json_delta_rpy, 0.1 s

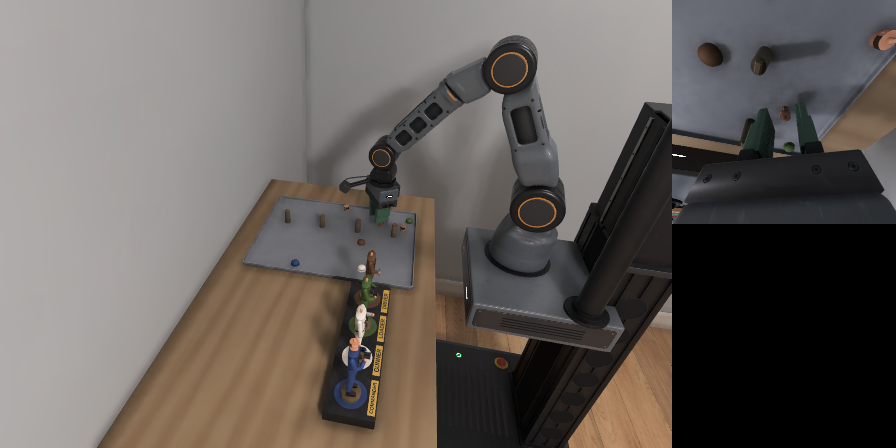R 423 -70 44, 0 0 -100, 51 -86 0, 29. Base. Camera 361 884 683, 15 -80 -58, -98 -21 3

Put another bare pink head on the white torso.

{"arm": {"position": {"x": -0.1, "y": 0.0, "z": -1.6}}}
